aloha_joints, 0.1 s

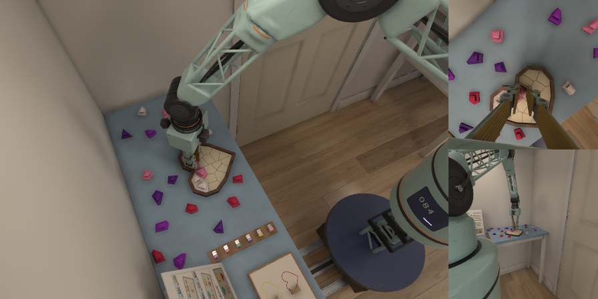R joints 35 56 89 0 35 12, 741 -499 54, 0 0 -100, -73 -69 0, 19. Torso joints 202. Base. Camera 860 -8 986, -22 -45 -87, -90 43 1
[0.611, 0.981, 1.558, -0.004, 0.602, 0.209, 0.11, 0.202, 0.000, 0.000, 0.000]

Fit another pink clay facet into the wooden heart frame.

[0.611, 0.986, 1.557, -0.005, 0.599, 0.209, 0.08, 0.202, 0.000, 0.000, 0.000]
